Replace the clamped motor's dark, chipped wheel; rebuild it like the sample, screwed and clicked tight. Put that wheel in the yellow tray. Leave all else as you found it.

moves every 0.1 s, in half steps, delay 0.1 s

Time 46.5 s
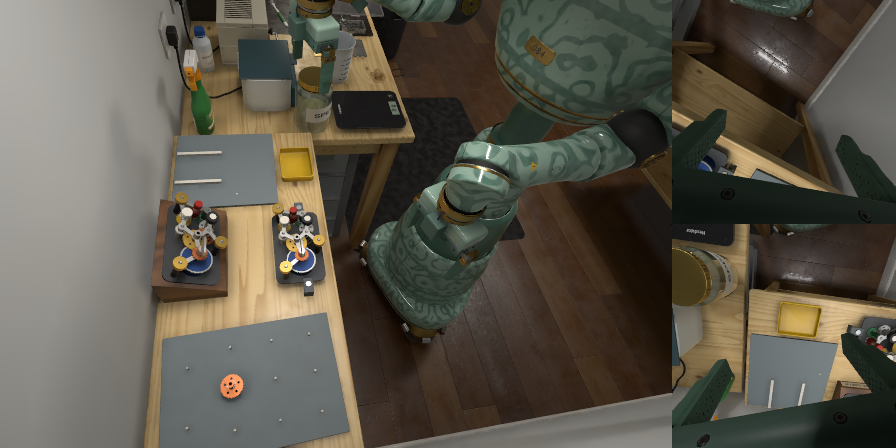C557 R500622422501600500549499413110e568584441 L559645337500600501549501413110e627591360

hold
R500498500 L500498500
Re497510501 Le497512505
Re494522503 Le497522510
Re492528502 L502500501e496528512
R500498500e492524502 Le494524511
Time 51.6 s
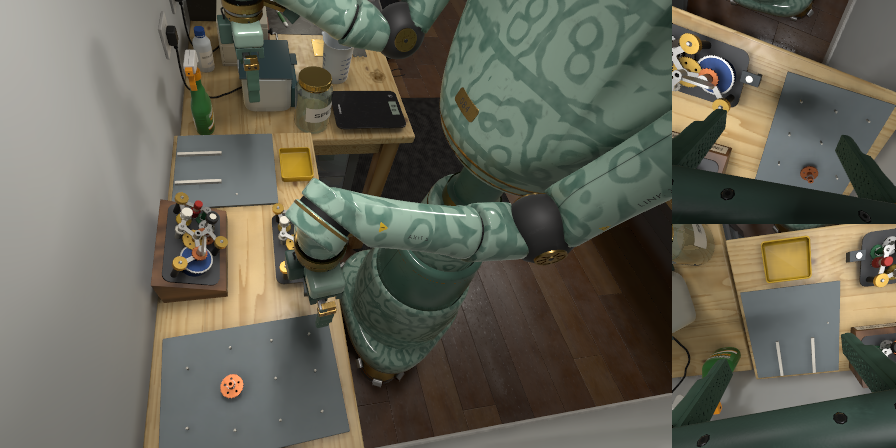C557 R469622412501600500526499404110e537590417 L505646314500600501526501403110e577596318

B518504491
B515503493
B511502495
B506501497
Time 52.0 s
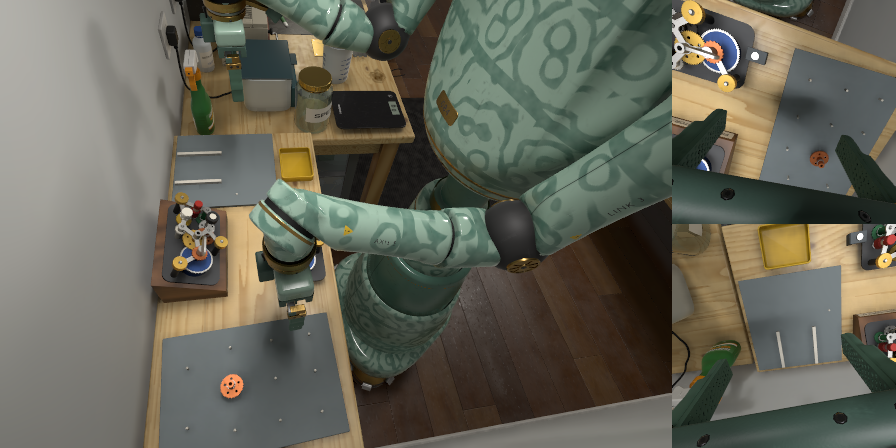C557 R462622412501600500524499403110e531590414 L496646313500600501523501403110e568596315

hold
hold
hold
hold
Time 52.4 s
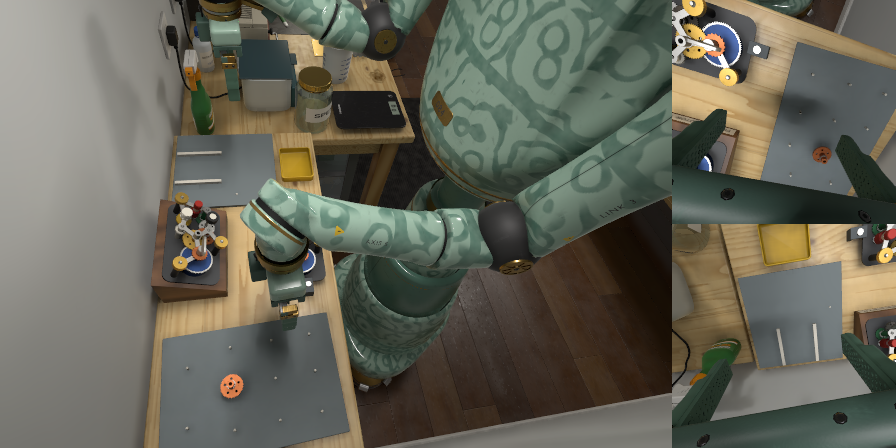C557 R461622412501600500523499403110e530590414 L494645313500600501523501403110e566596314

hold
R491490512516482510500
R484478525535460518500
R481470531550440523500
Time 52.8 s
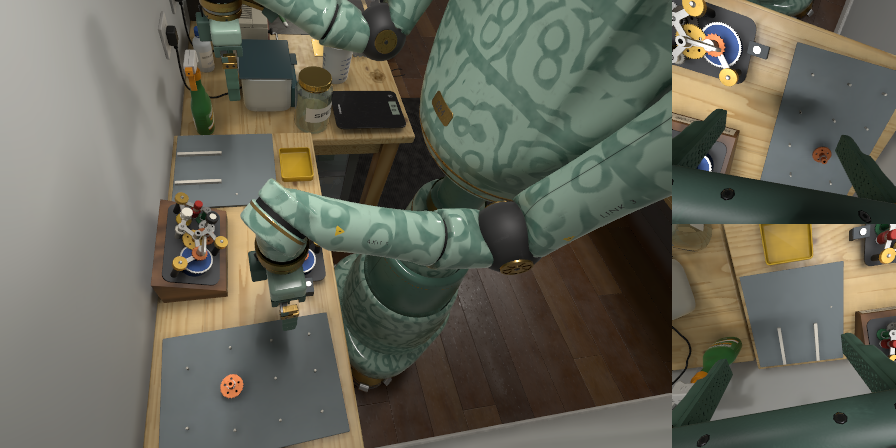C557 R461622413498600503527504404110e530591414 L494646313500600501523501403110e566596314

R480470528559428523500e529520529
R481476522563424522500e536524541
R484480517564424518500e541524548
R490484510563424513500e542522554
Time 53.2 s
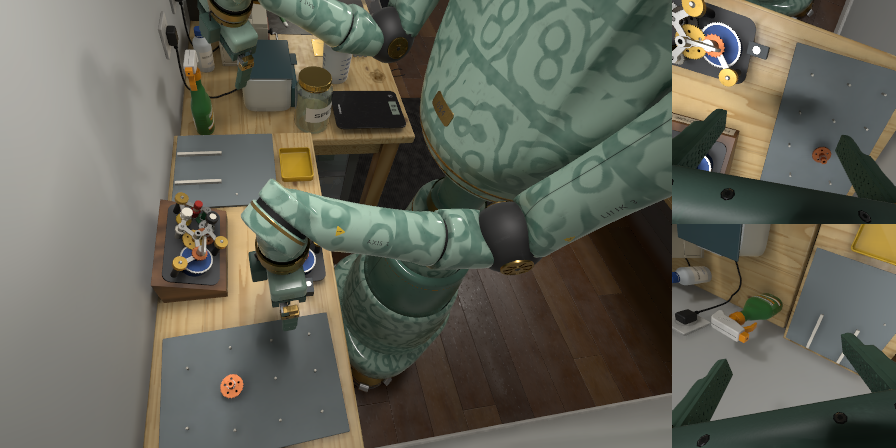C557 R457616419473590535564544437110e536594420 L494646313500600501523501403110e566596314

R491488504563426509500e540518564
R492492500564426508500e537514573
R493494496566424508500e535508585
R493498492568420506500e529500596
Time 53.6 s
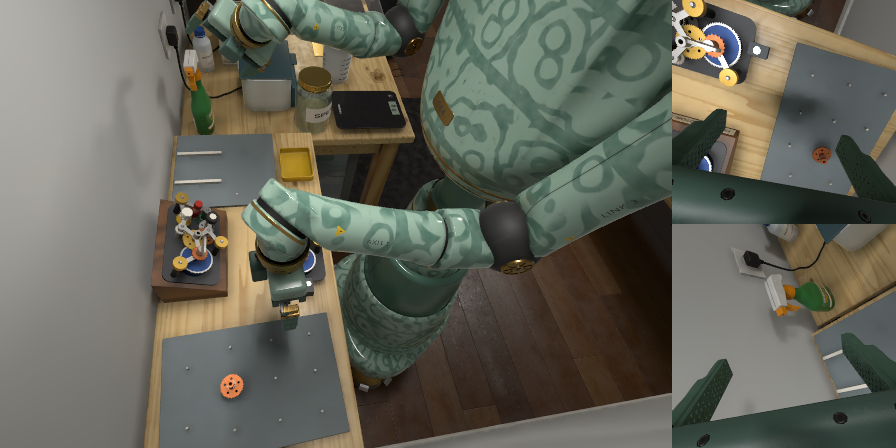C557 R455614420442566548577564504110e544598432 L494645313500600501523501403110e566596314

R492500488571420505500e521490603
R493502484569422504500e511480603
R494502480568422506500e501470602
R495502474570422509500e492460603
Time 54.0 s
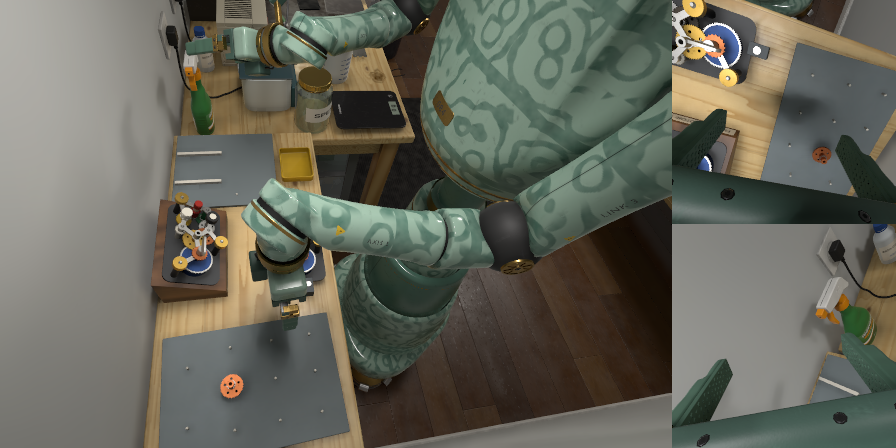C557 R453614418416543533552547572110e548597452 L494645313500600501523501403110e566596314

R498502471570422509500
R501502467567422510500
R502502464565422514500
R507502459564420516500
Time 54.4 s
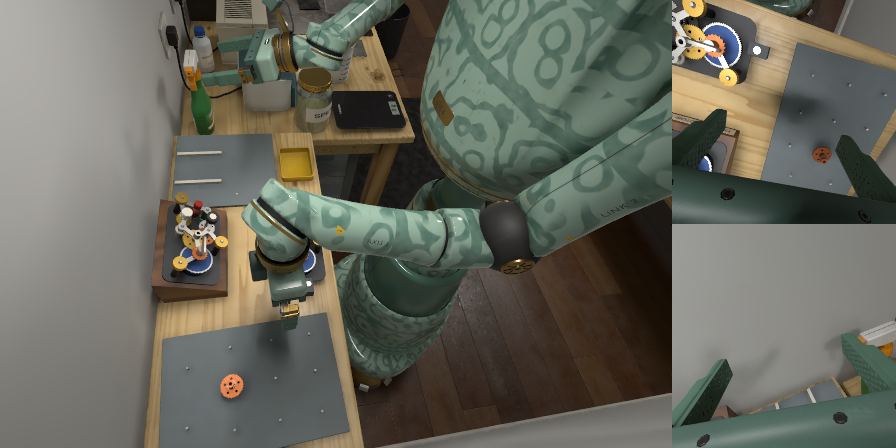C557 R453616413405530503506509599110e546587472 L494645313500600501523501403110e566596314

R511502457565420520500
R520502455563418522500
R527504453560416523500
R532504454558416527500
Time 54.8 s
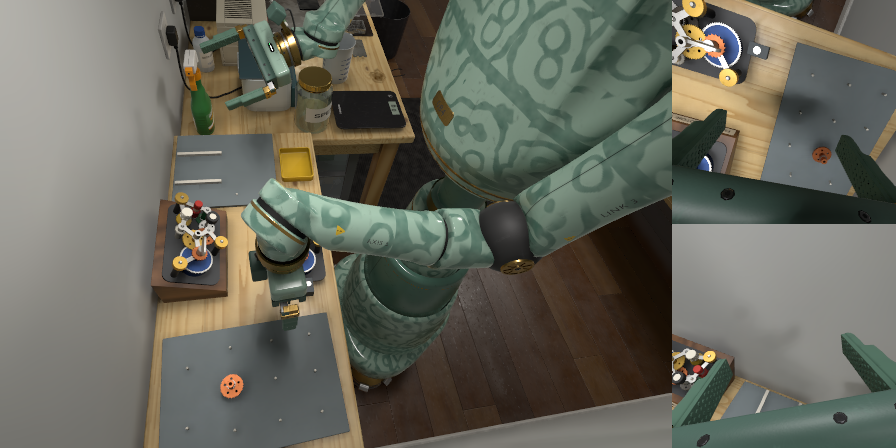C557 R456617403414528457449457574110e538575484 L494645313500600501523501403110e566596314

R538506455555416530500
R544508458551418529500
R547508461549418531500
R553512464546416532500
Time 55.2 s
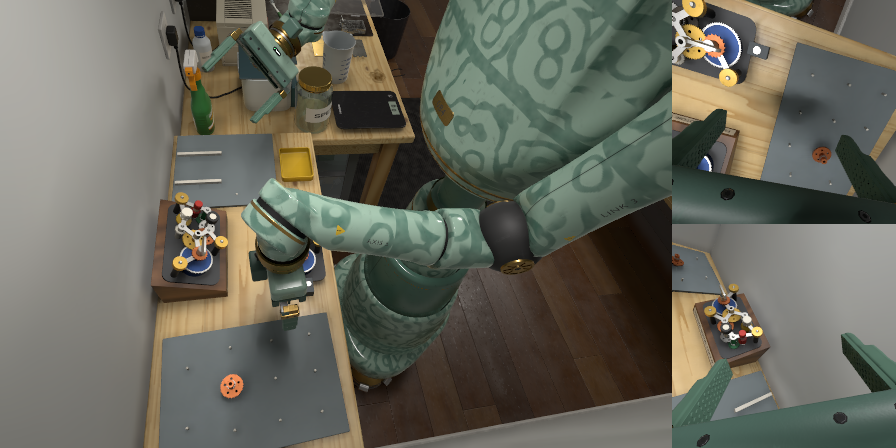C557 R465619394445538426433427512110e530564489 L494645313500600501523500403110e566596314

R560518466546412534500e442460484
R562520468544410534500e444470474
R561522474541410535500
R560524476541408537500
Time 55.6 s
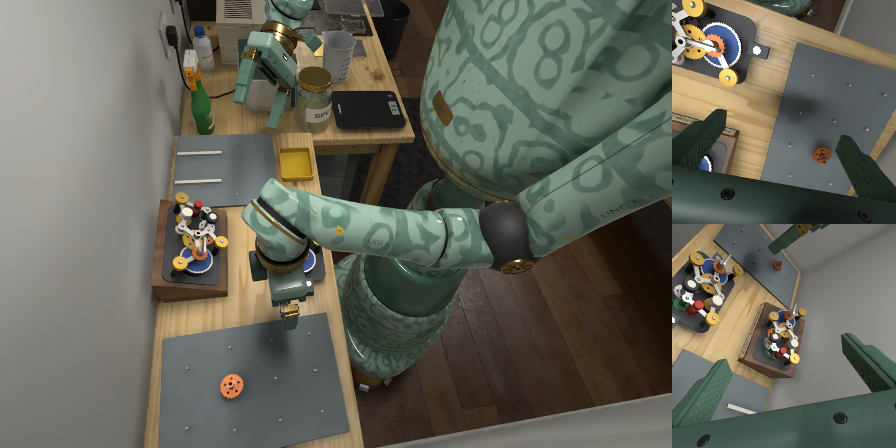C557 R478623388484556419463420452110e519556486 L494645313500600501523500403110e566596314

R558524478539408539500
R551524480537408539500
R547522481535408538500
R541520480533408538500
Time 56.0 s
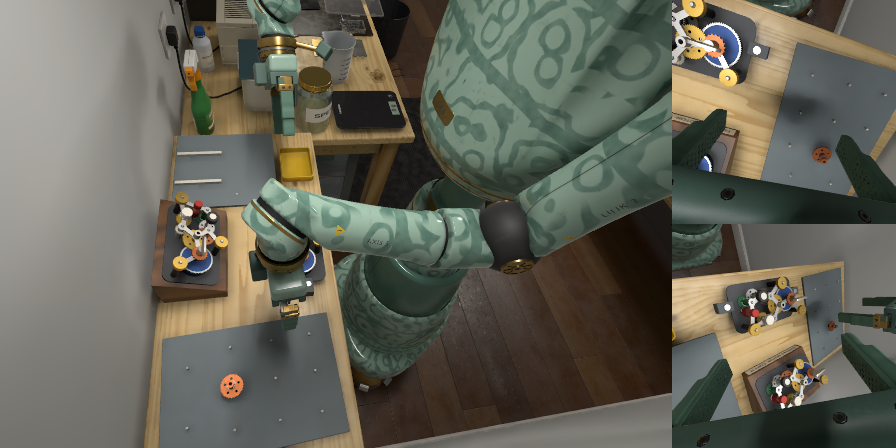C557 R491629384516577438525436428110e509555477 L494645313500600501523500403110e566596314

R536516477533410538500e446488419
R530512474530410539500e448486409
R527508471530408541500e453486402
R526504467528410543500e462488400
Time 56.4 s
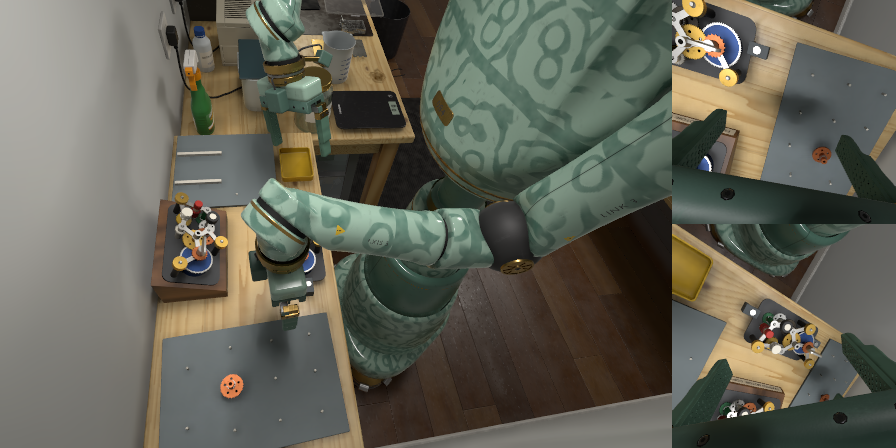C557 R498633381524592467576462447110e499554460 L494646313500600500523500403110e566596314

R522500466524416542500
R516496471518434532500
R511496478512456521500
R505496487506478511500
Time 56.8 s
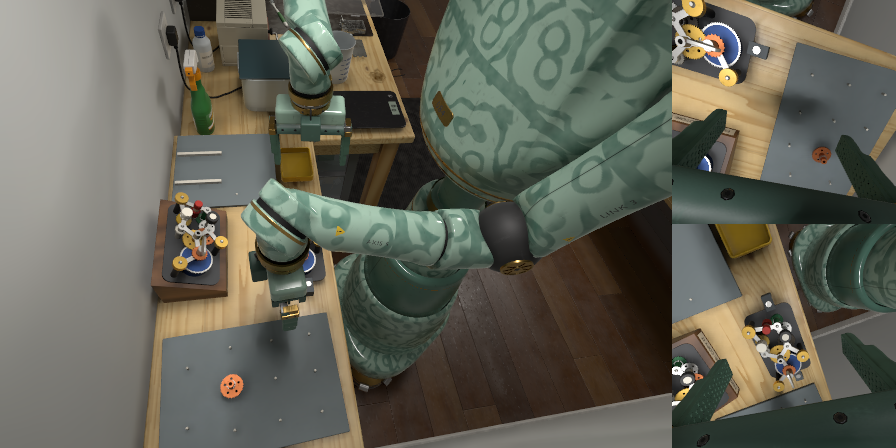C557 R502634374507600496600493501110e493552441 L494646313500600501523501403110e566597314

R503500497
R502500500
hold
hold
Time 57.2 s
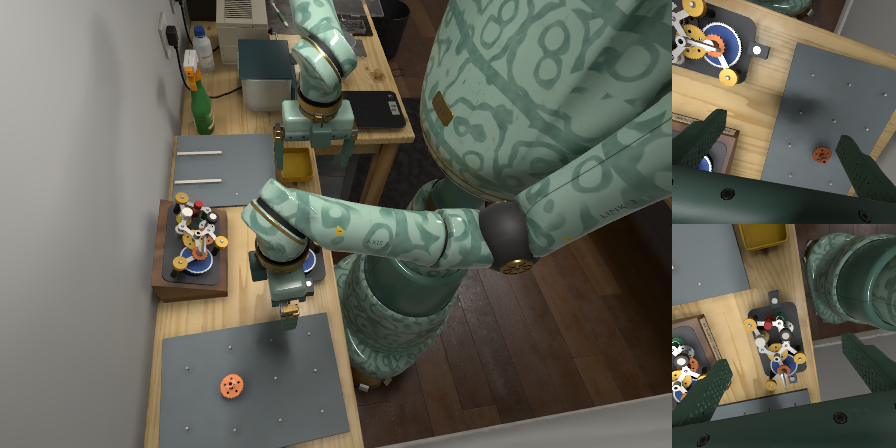C557 R503634372500600500599500516110e492551438 L494645313500600501523501403110e566597314

R502496500 L500498500
Re495504503 Le498514508
R500498500e491510504 Le497526514
Re491514504 Le496534518
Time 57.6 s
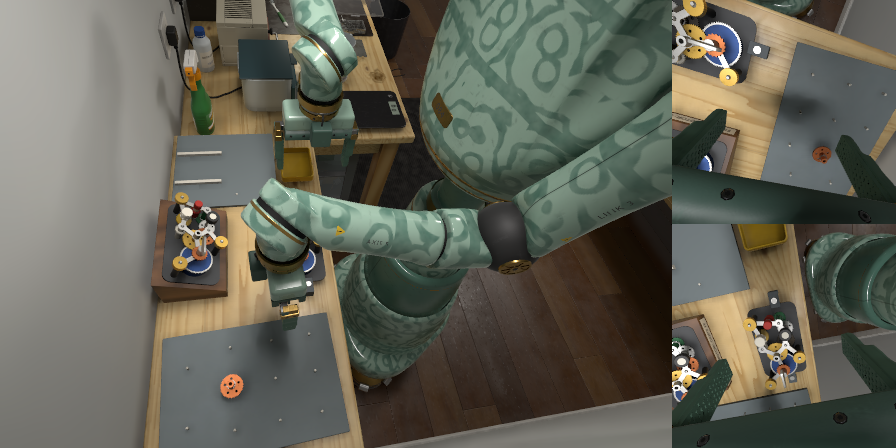C557 R504633372500600500599500516110e492551438 L494646313500600501523501403110e566597315

Re491510502 Le494528517
R502500500e493508503 L502500500e495522513
Le496514507
hold
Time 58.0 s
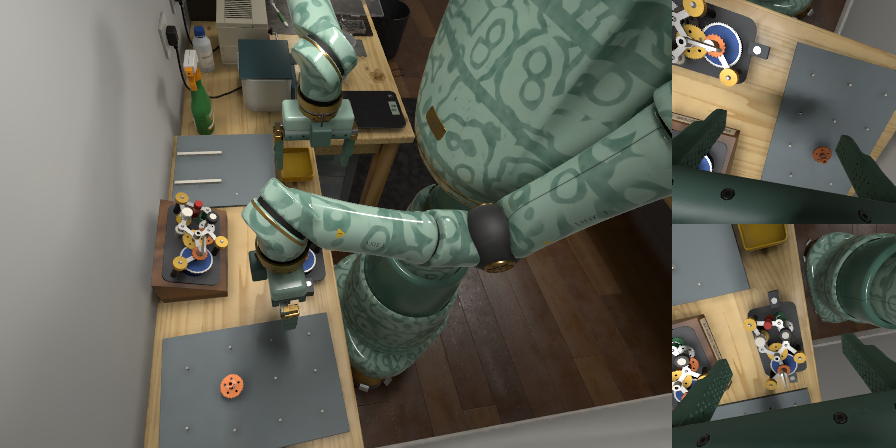C557 R503633372500600500599500515110e490554438 L494645313500600501523501403110e565603318

R500500500
hold
hold
hold
R499516477 L521510486500502500500
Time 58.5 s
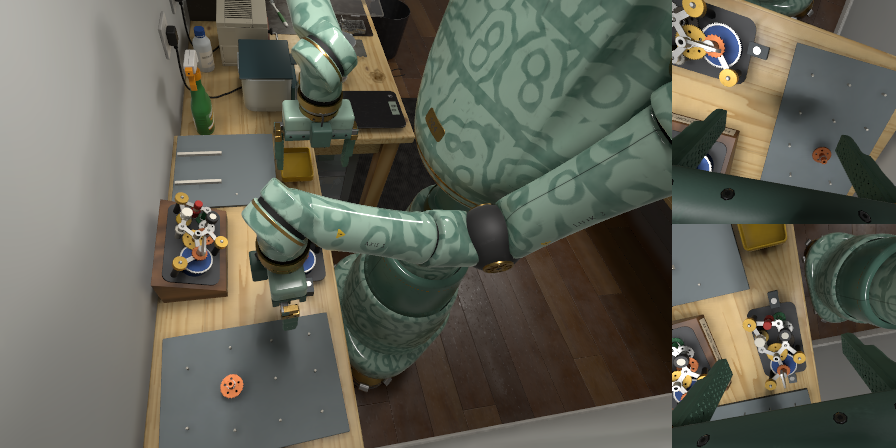C557 R503633372500600500599500515110e490554438 L494645313500600501523501403110e565604318

R496534452498502500460 L543522472498504500500
R497550430498502498460 L564534459498506500500
R497556418500502500460 L574538452500506500500
R496562413500502500460 L580540450500506500500
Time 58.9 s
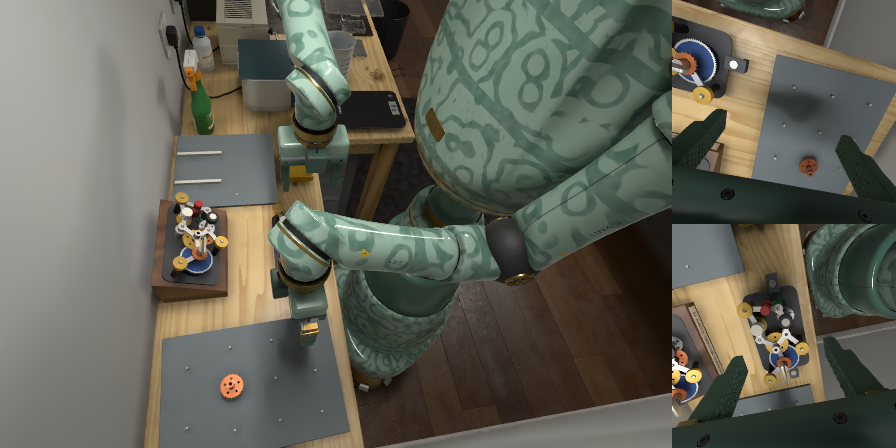C557 R502641361501600500599499515068e491559430 L504651307500600500520500402110e572607315

R496560415500502500460 L580540450500504500500
R495550429500500500481 L580540452500504500500
R497538446498500502500 L576538453500506500500
R498522471 L564532460500506500500
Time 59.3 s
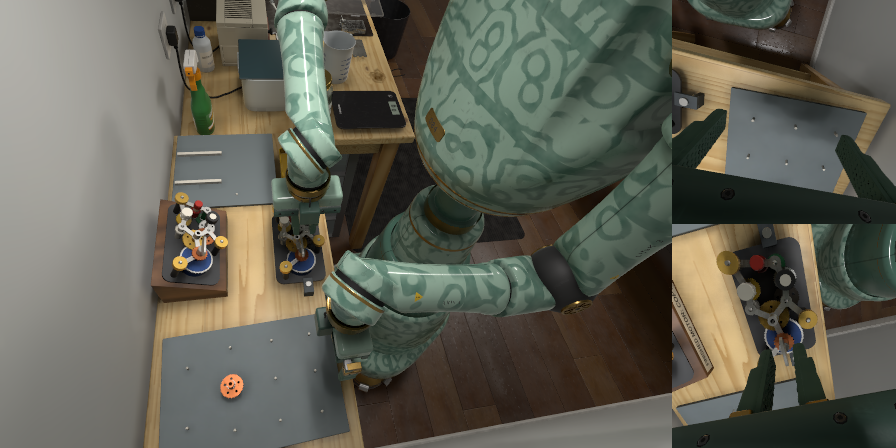C557 R501653345501600501599499514019e498568412 L521659296500600500516500401110e590609307

L549524470500504500500
L528512484
hold
L500500500
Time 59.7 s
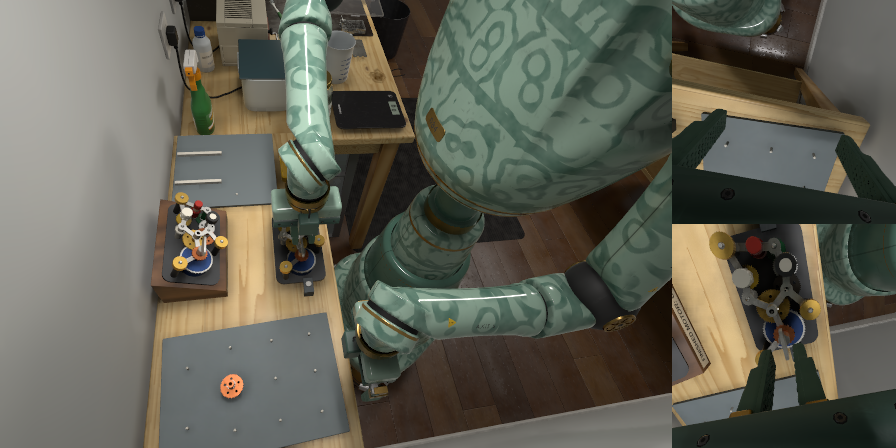C557 R501655343500600500599500514019e500570409 L529663291500600500514500401110e601607301

hold
R500498498
hold
R500498500e494504501 L500498500e498512498
Re487508503 Le498524500
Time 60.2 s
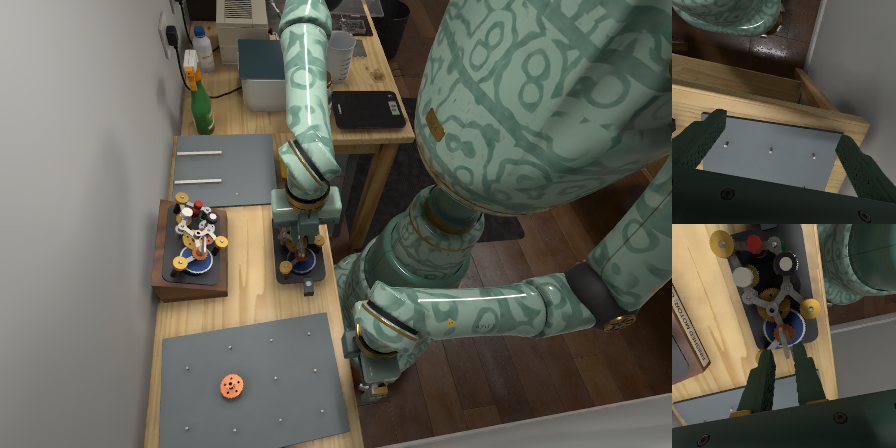C557 R501655343500600500599500514019e500570409 L529663291500600500514500401110e601607301

Re485514505 L500498500e497534505
R500496500e483514504 Le496538509
Re483518504 Le494542511
R500498500e483518504 Le491542514
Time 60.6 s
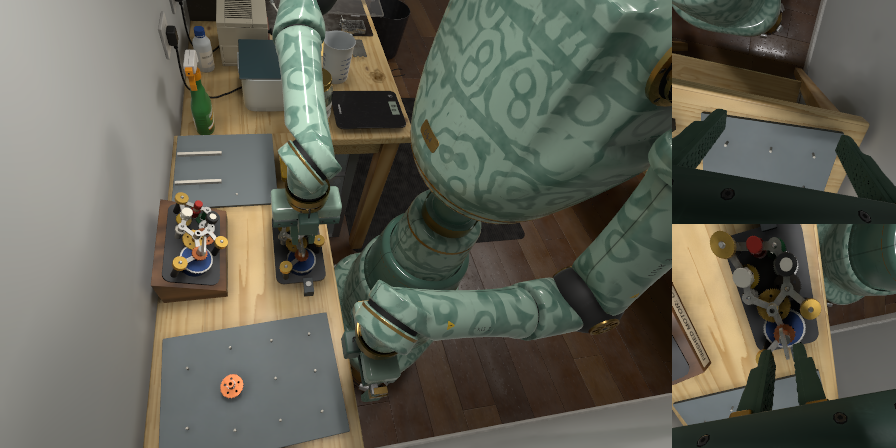C557 R501655343500600500599500514019e497572410 L529663291500600500514500401110e600614301

Re483516503 Le491540514
R500500500e485514503 L500500502e491536514
Re487512501 L502502502e491530514
Re492510500 Le492522510
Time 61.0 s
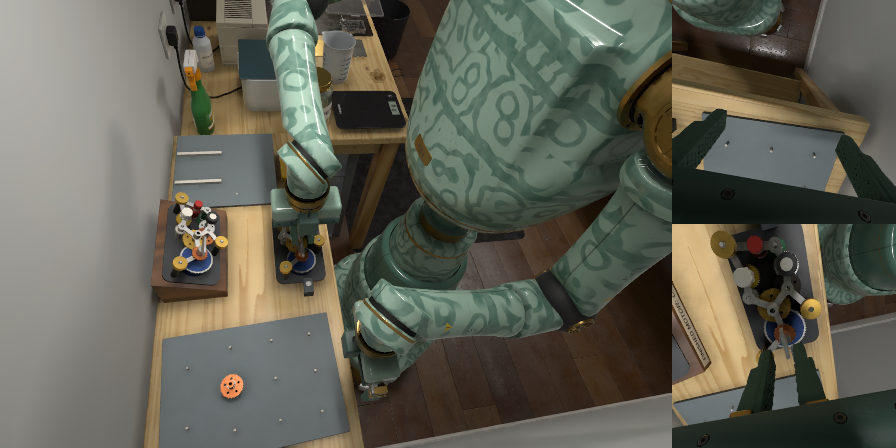C557 R501655343500600499599500514019e494576411 L529663291500600500514500401110e599622304

hold
hold
hold
hold
hold
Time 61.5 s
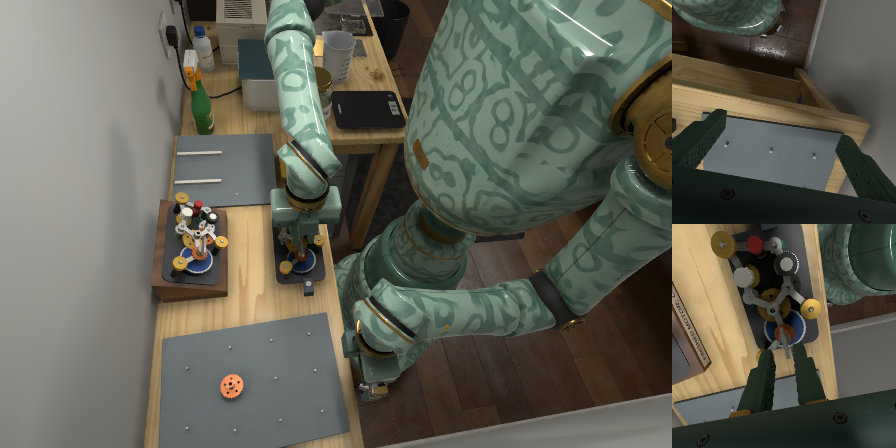C557 R501655343500600500599500514019e493577411 L529663291500600500514500401110e598625306

R502510500
R502518498
R502524498
R502526500
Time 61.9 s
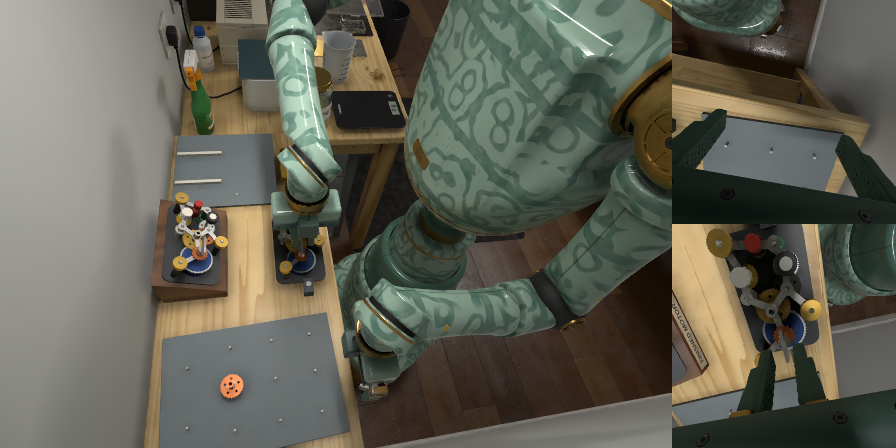C557 R501656343500600500599500514019e493578411 L529663291500600500514500401110e598625306

R502526500
R500524500
R500518500
R500510500
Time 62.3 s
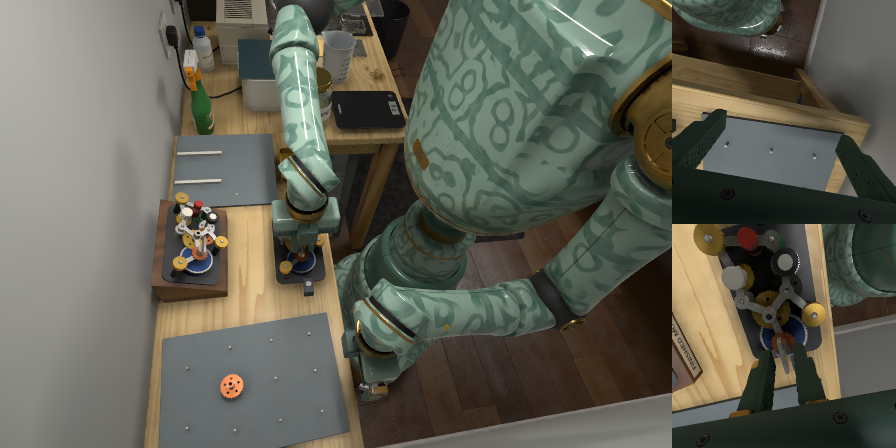C557 R501662343500600500599500514019e495581410 L529663291500600500514500401110e598625306

R500504500
R500502500502500500481
hold
hold
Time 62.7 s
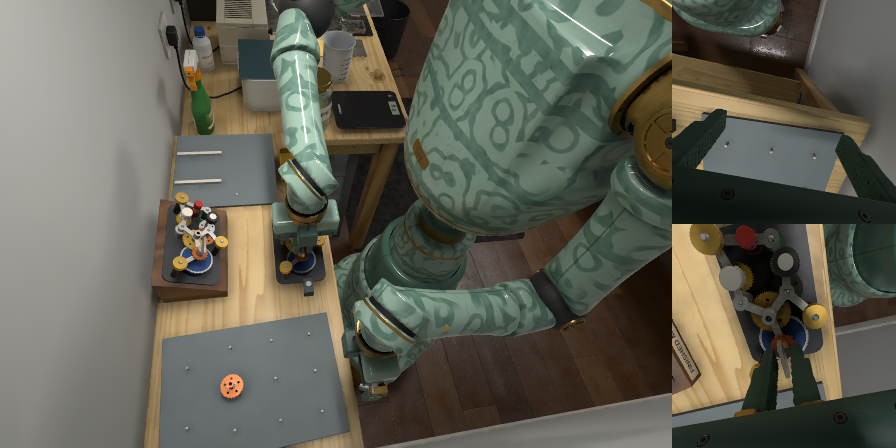C557 R501663343500600501599500514003e496582410 L529663291500600500514500401110e598625306

hold
R502498500500492500500
R502498500500454502500
R502498500500410502500
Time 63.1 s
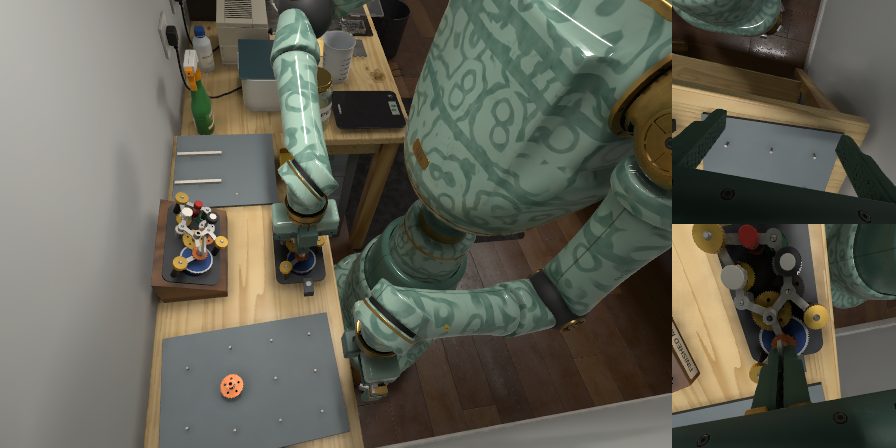C557 R501663343500600501598500519003e496582409 L529663291500600500514500401110e598625306

R502498500500386502500
R502498500500382502500
R502498500500382502500
R502498500500382502500
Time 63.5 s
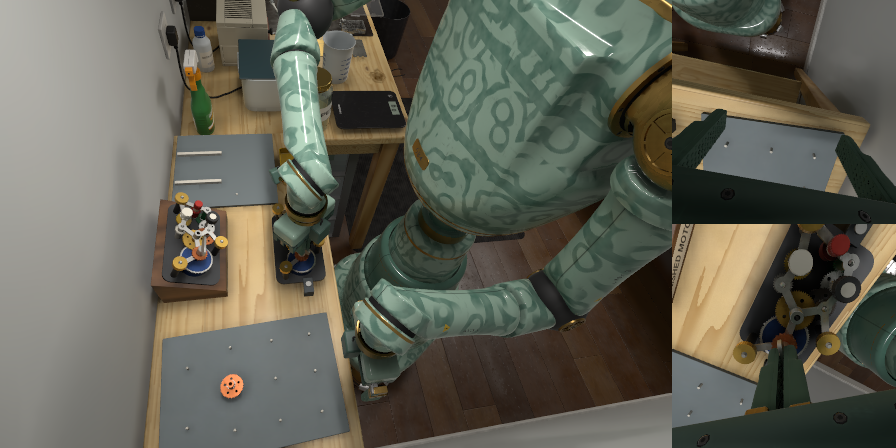C557 R501663343500600500564500577003e496582410 L529663291500600500514500401110e598625306

R502498500500382502500
R502498500500382502500
R502498500499380504500
R502498502499380504500
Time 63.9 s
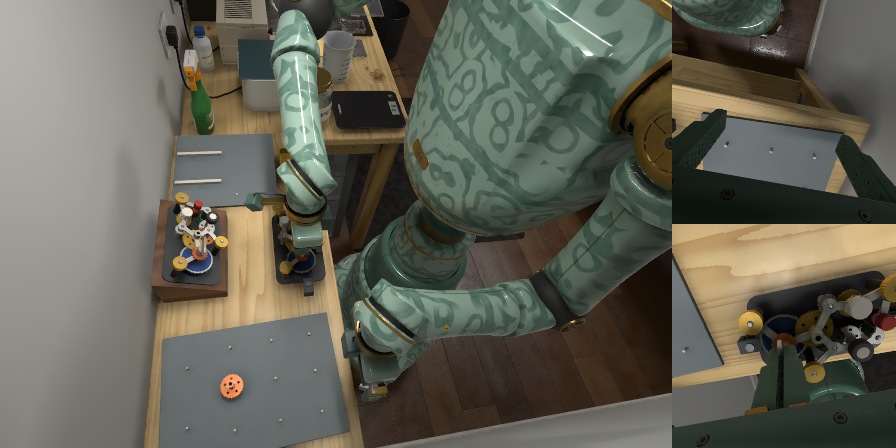C557 R501663343501600500473500596003e496583410 L529663291500600500514500401110e598625306

R502498502499382504500
R502498502500382502500
R502498502500382502500
R502498502500382502500
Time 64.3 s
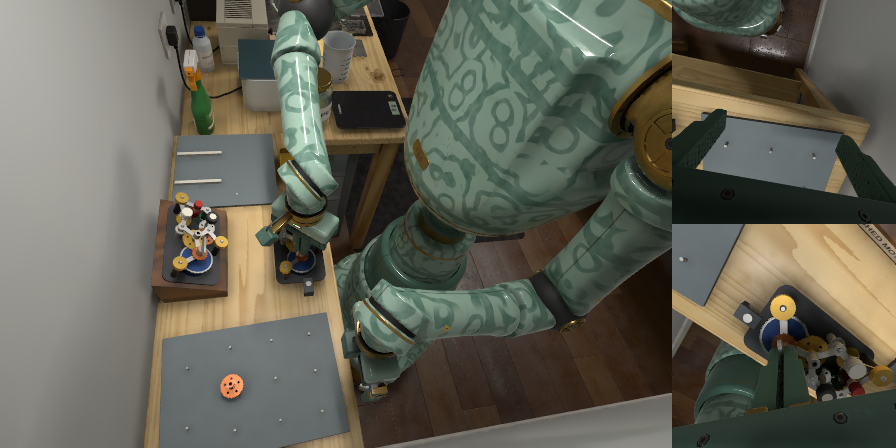C557 R501663342500600501410500543003e496583410 L529663291500600500514500401110e598625306

R502498502500382502500
R502498502500390502500
R502498502500428500500
hold
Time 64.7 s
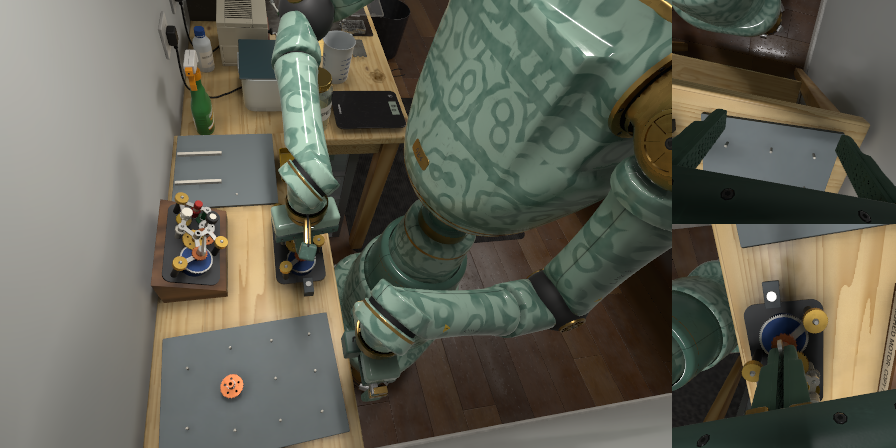C557 R501663342500600500406500466003e496583410 L529663291500600500514500401110e598625306

hold
hold
R500498502498502500540
R500498502498510500540
R502498502500552500532
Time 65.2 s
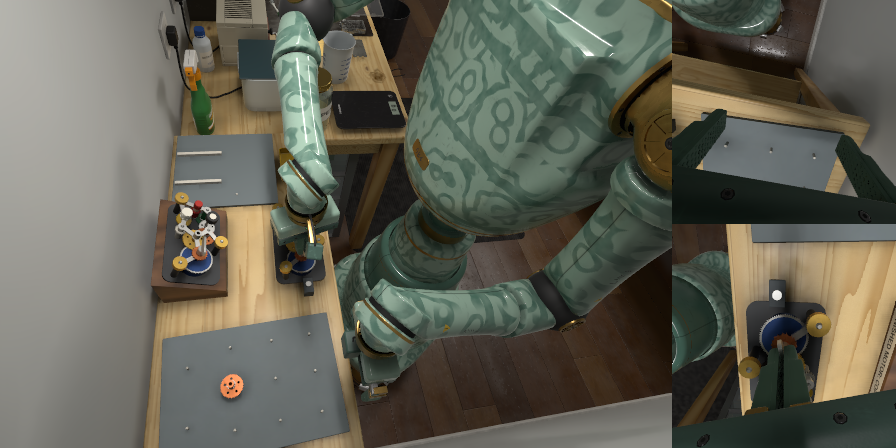C557 R501663343500600500408500461015e496583410 L529663291500600500514500401110e598625306

R502498500500596500500e497494497
R500498498500618500500
R500500500498624498500
R502500502498624498500
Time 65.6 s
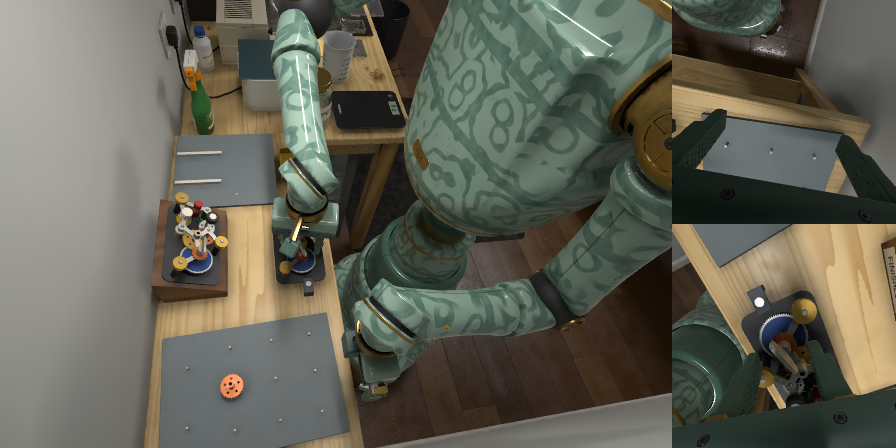C557 R501663343500600500401500516047e496583410 L529663291500600500514500401110e598625306

R502500502500624500500
R500498500500624500500
R500498498500624498500e499494496
R500500500498624498500
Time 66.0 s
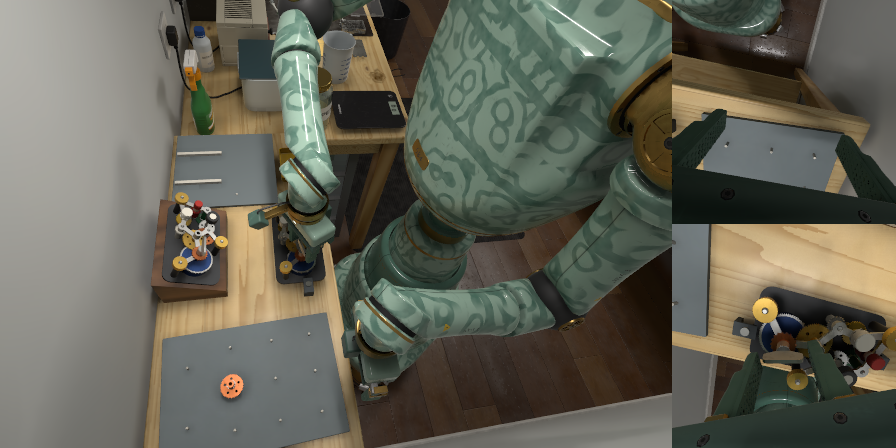C557 R501663343500600500451500587047e496583410 L529663291500600500514500401110e598625306

R500500500500622498500
R502500502500622498500
R502498500500624500500
R500498500500624500500
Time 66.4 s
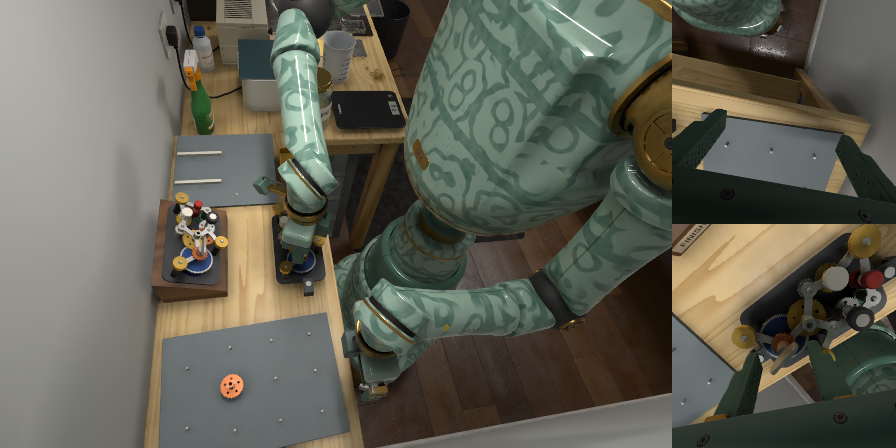C557 R501663343500600500537500593047e496582410 L529663291500600500514500401110e598625306

R500498500500616500500
R500500500500574500500
R500500500500522500460
R500500500500456500460
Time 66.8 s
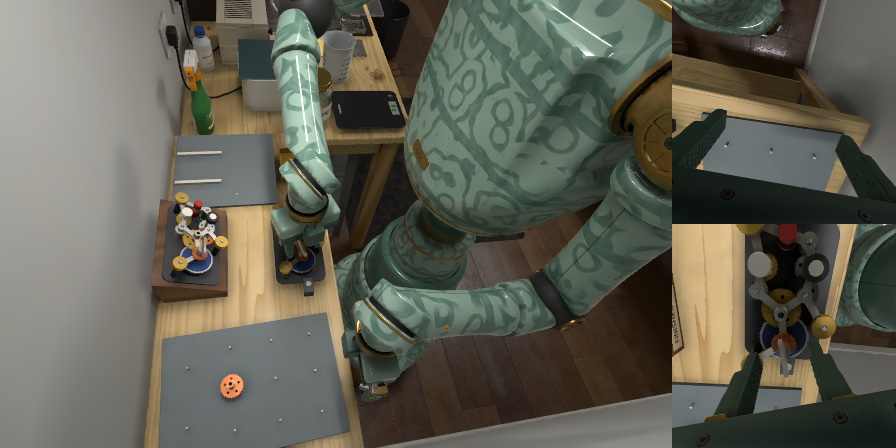C557 R501663343500600500591500542047e496582410 L529663291500600500514500401110e598625306

R500498500500406500471
R502500500500380500500e498496500
R502500500500376502500
R502500500500376502500
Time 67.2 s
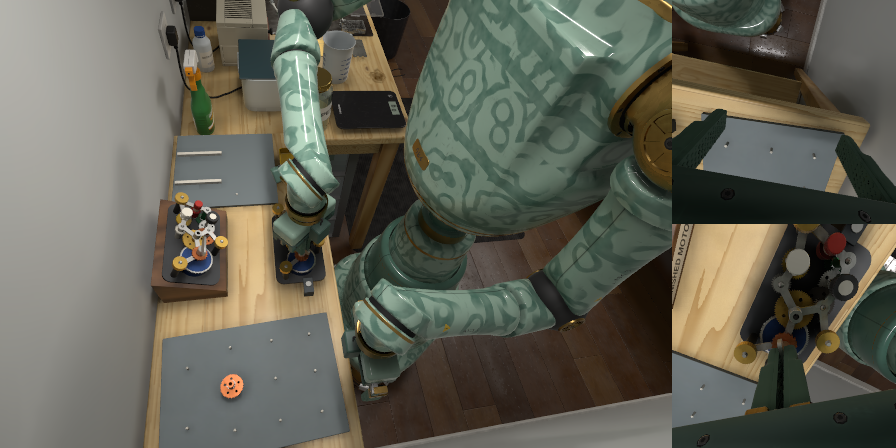C557 R501663343500600500557500582003e496582410 L529663291500600500514500401110e598625306

R502500502500376502500
R502500502500376502500
R502498502500376502500
R502498502499376504500
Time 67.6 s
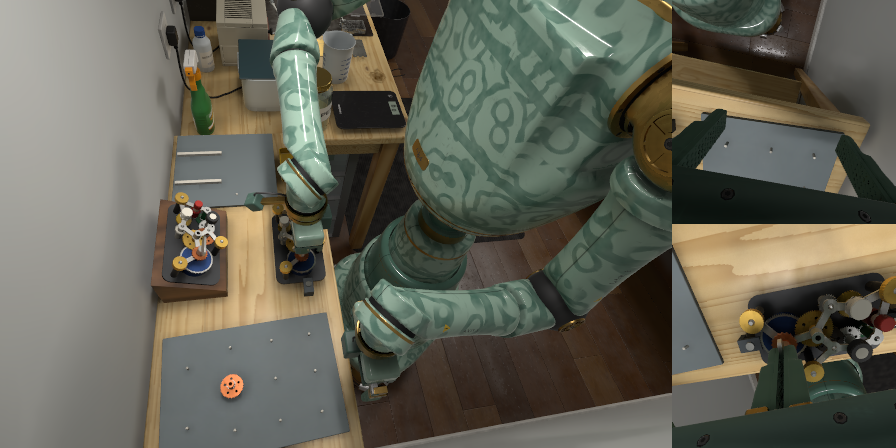C557 R501663343501600500471500596003e496582410 L529663291500600500514500401110e598625306

R502498500499374504500
R502498500500374502500
R502498500500376502500
R502498502500376502500
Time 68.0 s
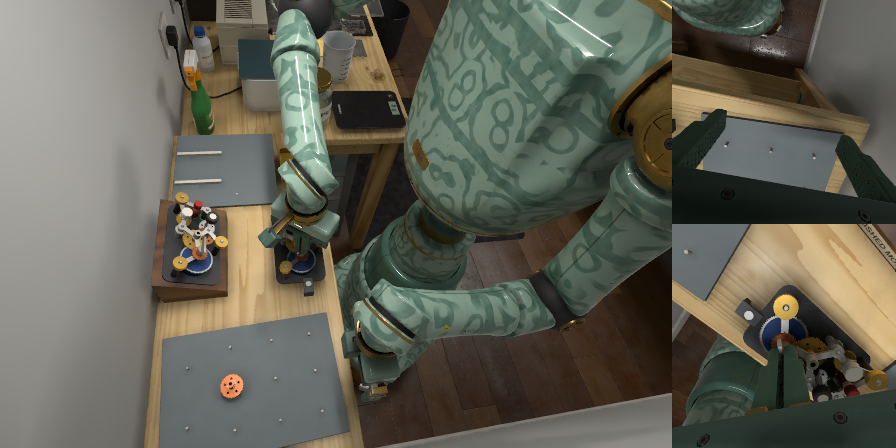C557 R501663343500600500407500537003e496583410 L529663291500600500514500401110e598625306

R502498502500384502500
R502498502500424500500
hold
hold
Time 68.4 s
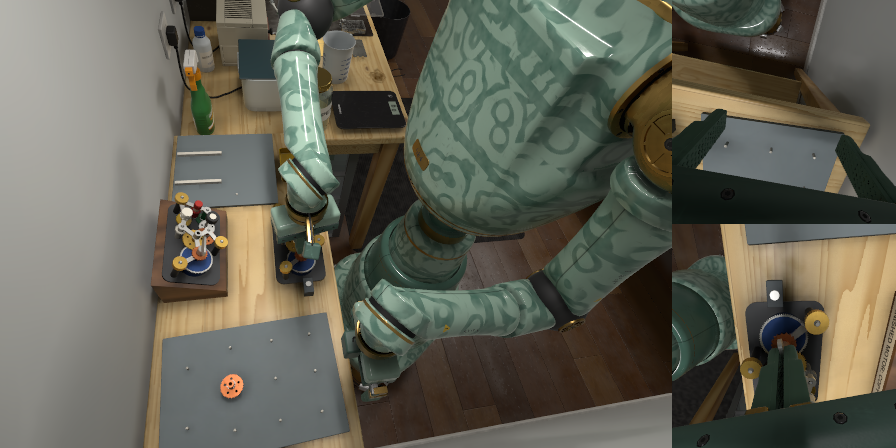C557 R501663343500600500407500463003e496583410 L529663291500600500514500401110e598625306

hold
R502498502500502500540
R502498502500510500540
R500498502498552500540
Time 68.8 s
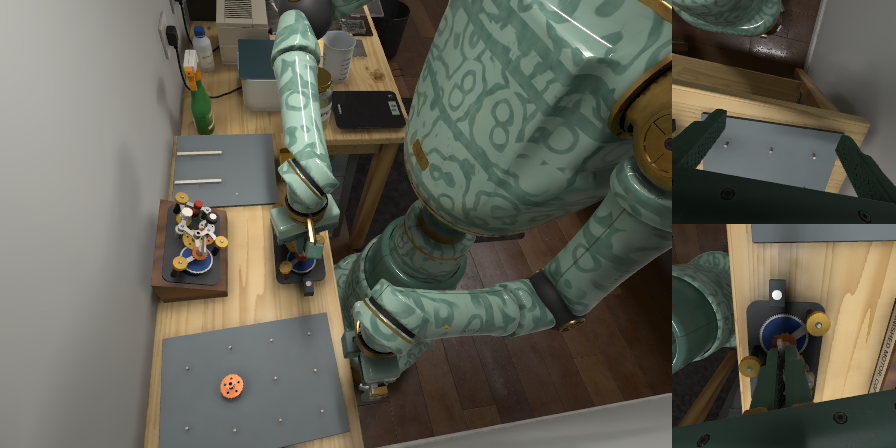C557 R501663343500600500408500462021e496583410 L529663291500600500514500401110e598625306

R500500500498596500510
R500500498500620500500
R502500498500624498500e497494495
R500498500498622498500
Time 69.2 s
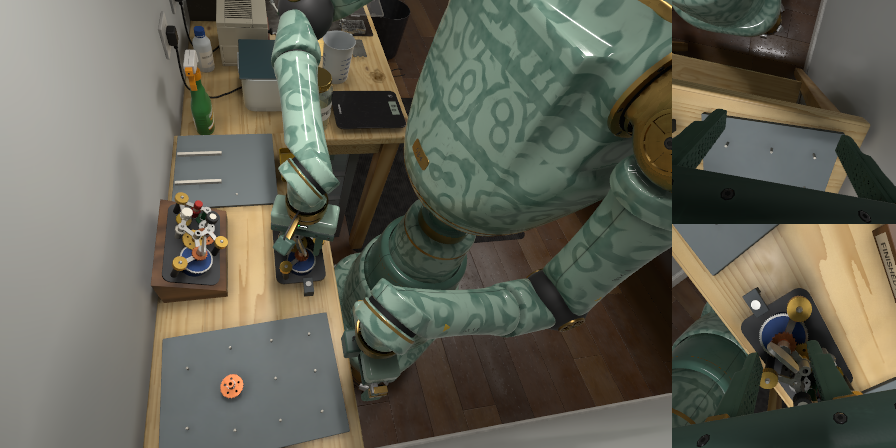C557 R501663343500600500404500528046e496583410 L529663291500600500514500401110e598625306

R500498502498622500500
R500498502500624500500
R502500500500624498500
R500500498500624498500
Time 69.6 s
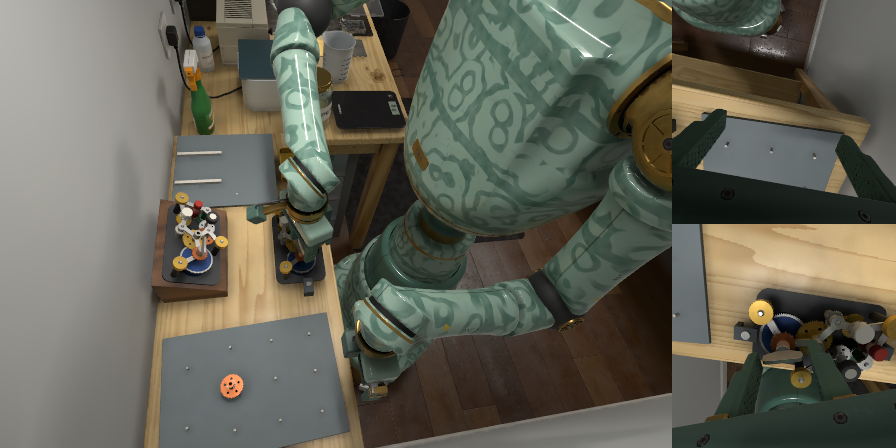C557 R501663343500600500461500592046e495582410 L529663291500600500514500401110e598625306

R500500500500624498500
R500500500500624500500
R502500502500624500500
R502500500498622500500e498492498
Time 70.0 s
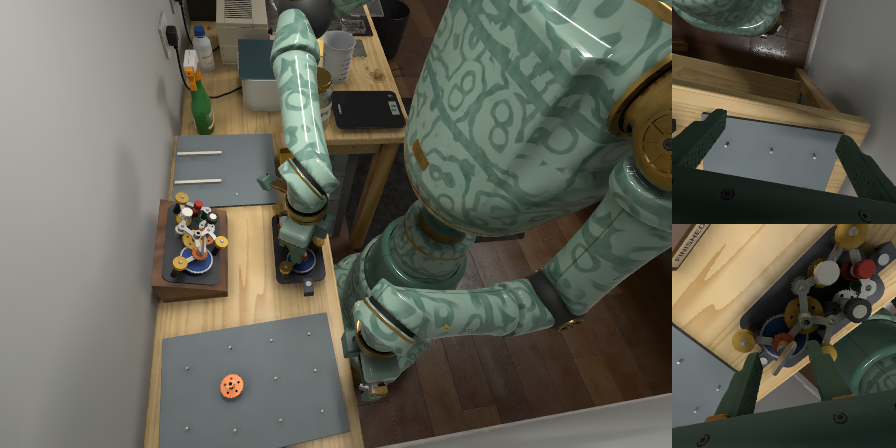C557 R501663343500600500538500593046e496583410 L529663291500600500514500401110e598625306

R500500500498614498500
R500498500500576498500
R500498500500524500460
R500498500500456500460
